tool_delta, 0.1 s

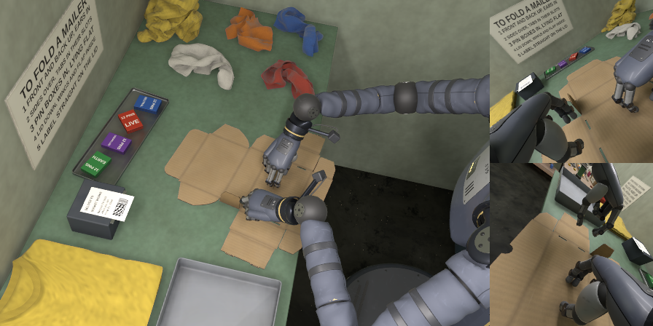R 192 1229 872, 0 100 2, -58 1 -81, 33, tips 14 23 124, 23 70 125, 6 71 125, -10 40 65, -21 39 58. L 130 1177 726, -3 97 23, 88 13 -45, 36, tips 15 -21 124, 24 -72 126, 6 -72 125, -10 -40 67, -21 -39 59. Base. Camera 1246, 6 80 60, 100 -7 0

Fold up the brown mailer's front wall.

R500495516502501500501t500500500i500501501m500499500r500500500l500500500 L518536500516494501501t500500500i500499500m500500500r500500500l500500500 B500500500
